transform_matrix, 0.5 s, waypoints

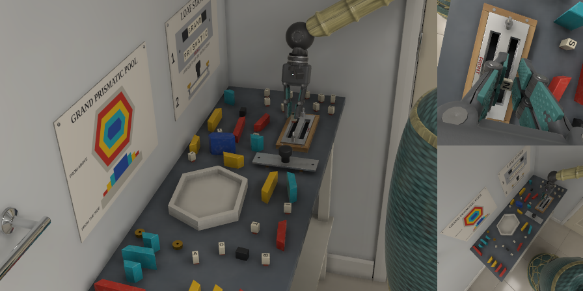R 690 -261 927, -14 31 -94, 91 41 0, 17. Base. Camera -259 1017 1791, 60 -60 -52, -73 -68 -5
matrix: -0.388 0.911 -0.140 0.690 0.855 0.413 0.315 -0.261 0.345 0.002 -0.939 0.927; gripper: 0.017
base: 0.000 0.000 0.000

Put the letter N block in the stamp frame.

matrix: -0.389 0.911 -0.140 0.691 0.855 0.413 0.315 -0.261 0.344 0.003 -0.939 0.915; gripper: 0.013
base: 0.000 0.000 -0.001
